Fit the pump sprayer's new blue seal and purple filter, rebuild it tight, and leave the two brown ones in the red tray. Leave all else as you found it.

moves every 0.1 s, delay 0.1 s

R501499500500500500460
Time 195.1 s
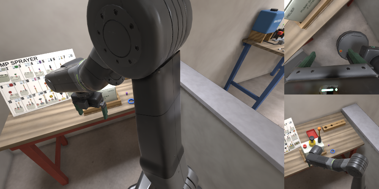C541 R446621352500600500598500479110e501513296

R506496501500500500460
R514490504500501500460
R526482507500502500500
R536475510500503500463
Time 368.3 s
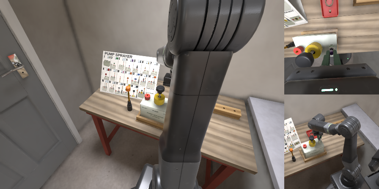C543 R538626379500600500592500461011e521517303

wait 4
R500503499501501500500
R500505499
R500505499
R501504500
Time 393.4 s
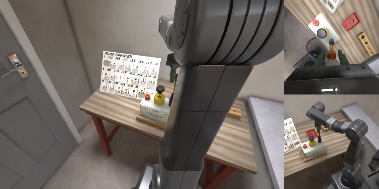C543 R538597379500600500579500562043e521515291

R500499500500446500500
R500500500500446500500
R500500500500445500500
R500500499500445500500
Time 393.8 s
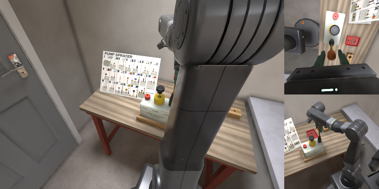C543 R538597379500600500507500600043e521515291

R500500499501446501500
R501499499501446501500
R501499499500445500500
R500500500500445499500
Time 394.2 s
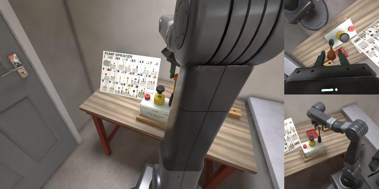C543 R538597379499600500431499572043e521515291

R500500500500458500500
R500500499500480500500
hold
hold
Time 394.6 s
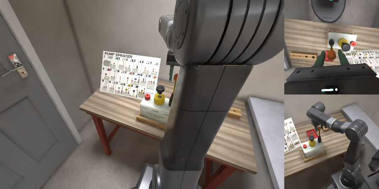C543 R538597379500600500402500520043e521515291

R500499500500501500460
R500499500500500500460
R500500499500500500460
R500500499
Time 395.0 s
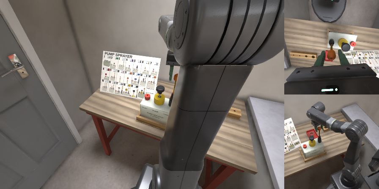C543 R538597379500600500402500520043e521515291

R500499499500500501472
hold
R500499500500513500500
R500499500500535500500
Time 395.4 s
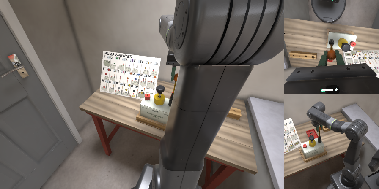C543 R538597379500600500402500520025e521515291

R500500499500549500500
R500500499500554500500
R500500499500555500500
R500500500500555500500
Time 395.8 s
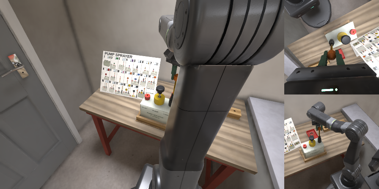C543 R538597379500600500435500576025e521515291

R500500500500555500500
R500500499500554500500
R500500499500554500500
R500500500500555500500
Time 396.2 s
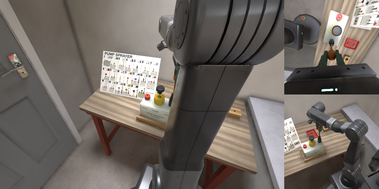C543 R538597379500600500513500599025e521515291

R500500500500555500500
R500500499500555500500
R500500499500555500500
R500500500500554500500
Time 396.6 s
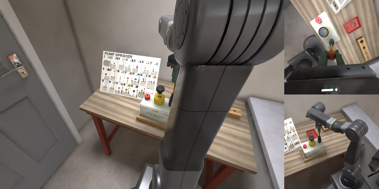C543 R538597379500600500583500556025e521515291

R500500500500554500500
R500500499500555500500
R500500499500555500500
R500500500500555500500
